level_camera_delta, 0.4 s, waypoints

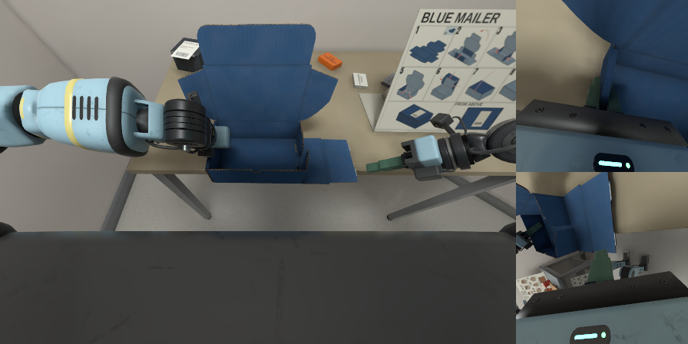R 288 376 212, -62 77 19, 78 62 5, 0. L -122 415 314, 3 89 46, 100 -2 -3, 9. Base. Head 0 62. Camera 444, 0 88 47, 100 0 0

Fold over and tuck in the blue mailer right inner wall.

R528567491494496507501 L499508502500500501491 B500500500 E500500
